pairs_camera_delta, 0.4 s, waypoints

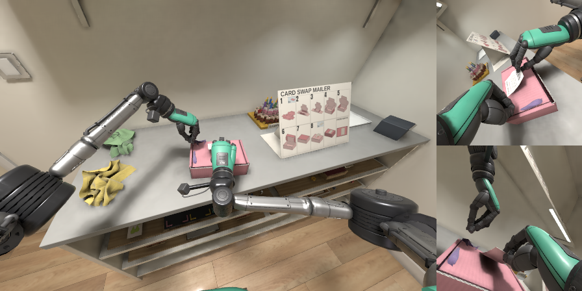R 1 11 538, 1 -11 99, 2 -99 -11, 0, tips 15 41 124, 22 51 125, 4 54 125, -13 47 121, -27 51 109. L -108 -20 574, 1 75 66, -96 19 -19, 0, tips 13 -45 123, 18 -52 126, 3 -49 124, -13 -51 121, -28 -53 109. Base. Head -6 33. Camera 491, 1 -75 -66

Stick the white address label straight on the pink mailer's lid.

R: position x=+1 y=+10 z=+2 rotation rx=-0.1 ry=+0.1 rz=+0.0 thumb thumb_x=+3 thumb_y=+11 thumb_z=-4 index index_x=-1 index_y=-7 index_z=-3 middle middle_x=+0 middle_y=-3 middle_z=-1 ring ring_x=+0 ring_y=+0 ring_z=+0 little little_x=+0 little_y=+1 little_z=+0 | L: position x=+0 y=+0 z=+0 thumb thumb_x=+5 thumb_y=-23 thumb_z=-11 index index_x=+1 index_y=+17 index_z=-7 middle middle_x=+1 middle_y=+5 middle_z=-2 ring ring_x=+0 ring_y=+0 ring_z=+0 little little_x=+0 little_y=+0 little_z=+0 | head pan=+0.1 tilt=+0.0
